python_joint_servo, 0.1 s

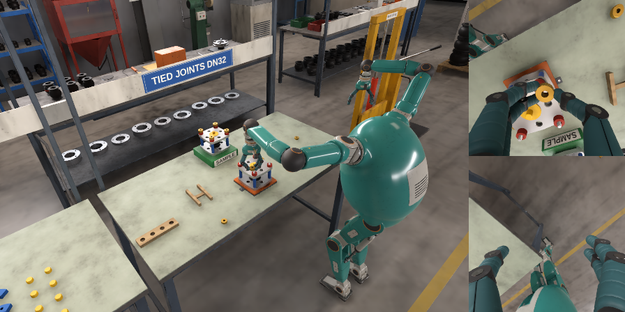R joints 29 124 -3 111 123 -86 155, 366 -412 221, 0 0 -100, -66 -75 1, 121, tips 0 -70 145, 12 68 146, -12 68 147. L joints 117 115 -95 106 -74 90 77, 378 499 168, 1 0 -100, 46 89 0, 19, tips 0 17 144, 12 -19 146, -12 -18 146. Torso joints 441. Base. Camera -565 1326 1111, 65 -50 -57, -63 -77 -5
right.servo_j([0.508, 2.157, -0.051, 1.934, 2.149, -1.506, 2.712])
right.gripper.move(0.121)
right.move_thumb(0.000, -0.070, 0.145)
right.move_index(0.012, 0.068, 0.146)
right.move_middle(-0.012, 0.068, 0.147)
left.servo_j([2.043, 2.002, -1.666, 1.849, -1.296, 1.567, 1.343])
left.gripper.move(0.019)
left.move_thumb(0.000, 0.017, 0.144)
left.move_index(0.012, -0.019, 0.146)
left.move_middle(-0.012, -0.018, 0.146)
torso.move(0.441)
base.move(0.000, 0.000, 0.000)

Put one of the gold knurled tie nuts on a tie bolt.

right.servo_j([0.509, 2.156, -0.052, 1.934, 2.149, -1.506, 2.712])
right.gripper.move(0.120)
right.move_thumb(0.000, -0.069, 0.145)
right.move_index(0.012, 0.068, 0.147)
left.servo_j([2.024, 1.858, -1.629, 1.795, -1.278, 1.563, 1.799])
left.gripper.move(0.003)
left.move_thumb(0.000, -0.005, 0.134)
left.move_index(0.012, 0.001, 0.138)
left.move_middle(-0.012, 0.001, 0.139)
